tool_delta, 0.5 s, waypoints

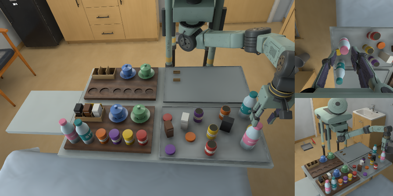R 343 604 388, 0 100 0, -100 0 10, 43. Base. Camera 804, -8 76 65, 100 10 0

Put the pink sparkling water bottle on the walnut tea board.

R499502537 B500500500
